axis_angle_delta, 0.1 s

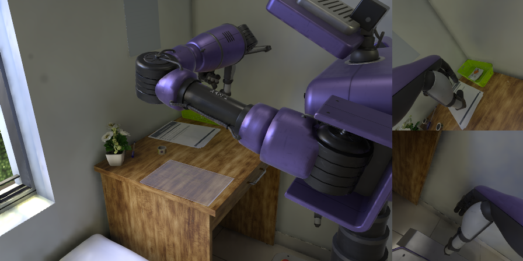R 204 -329 466, 0 0 -100, 3 -100 0, 118, tips 16 -21 214, 37 123 219, 7 123 219, -22 124 213, -48 128 191. L 702 -251 973, 18 -11 -98, -89 42 -21, 17, tips 29 -51 196, 30 -114 198, 11 -76 130, -17 -71 116, -37 -68 105. Camera -24 1036 1445, 50 -76 -41, -84 -54 -2

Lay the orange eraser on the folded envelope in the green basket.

done
